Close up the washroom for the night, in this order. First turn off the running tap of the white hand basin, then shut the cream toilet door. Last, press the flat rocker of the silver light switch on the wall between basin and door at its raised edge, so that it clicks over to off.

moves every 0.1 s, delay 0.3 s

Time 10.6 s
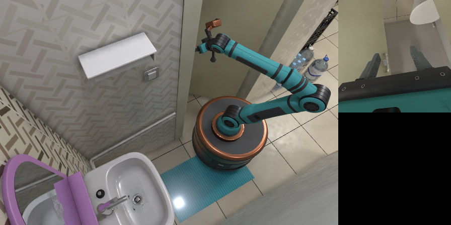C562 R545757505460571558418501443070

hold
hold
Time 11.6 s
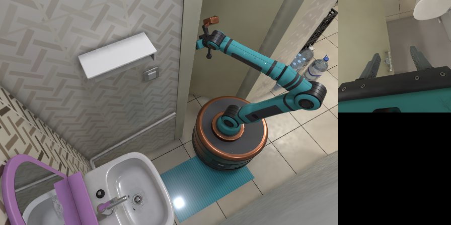C562 R541758515464570561413500450070

R479504562502515501500
R478504562503515501476
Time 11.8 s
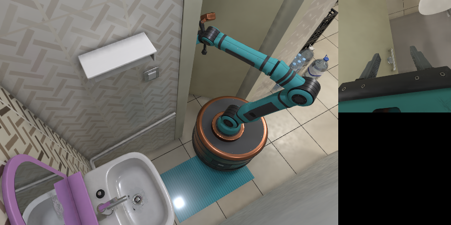C562 R537758526470570564410500457070

R478505563503515500500
R477507562505514500500
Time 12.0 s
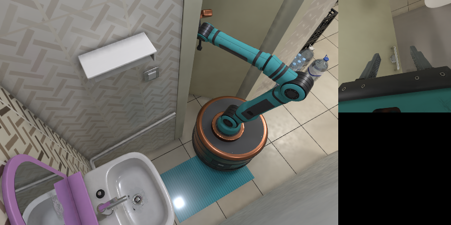C562 R534759536475570567406500465070

R477507562506513501500
R476508561508512501500
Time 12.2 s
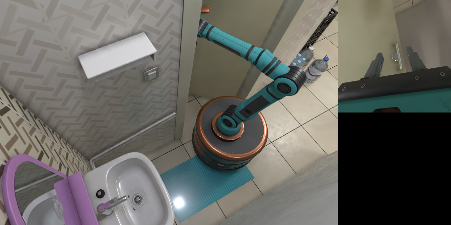C562 R531760547480569570404500473046

R478510561509511501500
R480511560509510501500
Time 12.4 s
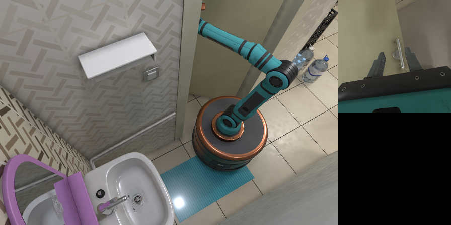C562 R527761558486568572402500481046

R485510553507507501500
R490509543
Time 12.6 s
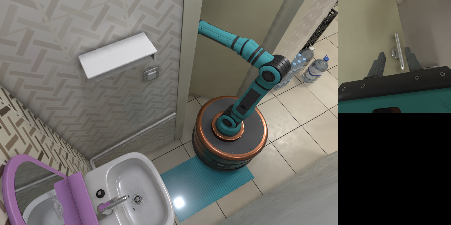C562 R523762568491565576401500488046

R495507532
R498506523
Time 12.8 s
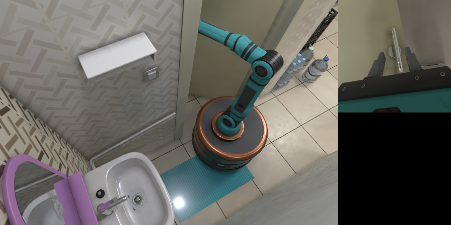C562 R520764578495561579400500493046

R498503513
hold
